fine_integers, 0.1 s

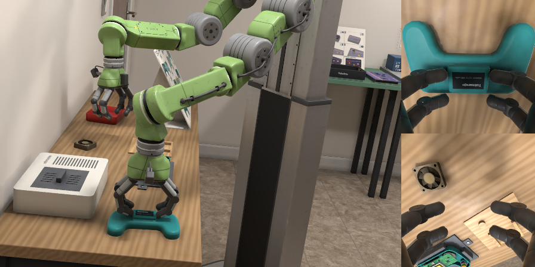R 403 -209 895, -3 7 -100, -95 -32 0, 55, tips 18 -36 136, 18 35 136, -18 36 136, -18 -36 136. L 574 271 820, -1 -1 -100, 85 -53 0, 49, tips 18 32 131, 18 -32 131, -18 -32 131, -18 32 131. Base. Camera 1200 1224 1380, -59 -75 -30, -80 59 11
40278,-20903,89530,-25187,18076,970,5519,1841,-3582,13600,1842,3537,13551,-1842,3589,13573,-1842,-3572,13572,57407,27091,82019,27404,15203,-227,4857,1842,3231,13109,1842,-3226,13148,-1842,-3230,13140,-1842,3242,13137,0,0,0

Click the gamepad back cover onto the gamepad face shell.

40279,-20892,89478,-25186,18076,975,5550,1842,-3569,13585,1842,3565,13557,-1842,3612,13569,-1842,-3576,13566,57409,27091,82015,27399,15200,-230,3880,1842,2731,13009,1842,-2726,13048,-1842,-2730,13040,-1842,2742,13037,13,-1,0
